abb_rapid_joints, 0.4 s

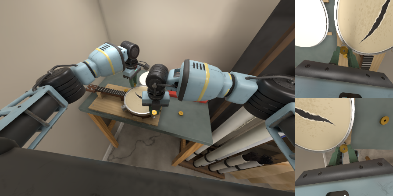R joints 108 11 -93 93 -93 86 -104, 450 16 76, 0 0 -100, 12 -99 0, 24. L joints 101 15 -76 52 75 -93 104, 643 163 76, 0 1 -100, -94 35 0, 24. Torso joints 451. Base. Camera 165 11 501, 65 9 -75, 14 -99 0
T_ROB_R: MoveAbsJ [108.0,10.7,-93.1,93.2,-93.5,86.3,-104.3], vmax, fine, tool0;
T_ROB_R: g_MoveTo 24.2;
T_ROB_L: MoveAbsJ [101.3,15.5,-75.8,51.7,75.1,-93.2,104.0], vmax, fine, tool0;
T_ROB_L: g_MoveTo 24.2;
Set_torso [450.8];
Set_base [0.0,0.0,0.0];

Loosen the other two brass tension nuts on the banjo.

T_ROB_R: MoveAbsJ [108.5,10.7,-93.8,93.4,-93.3,85.5,-153.9], vmax, fine, tool0;
T_ROB_R: g_MoveTo 0.0;
T_ROB_L: MoveAbsJ [100.1,15.1,-73.2,51.6,72.9,-94.4,154.0], vmax, fine, tool0;
T_ROB_L: g_MoveTo 0.0;
Set_base [0.0,-0.2,0.0];
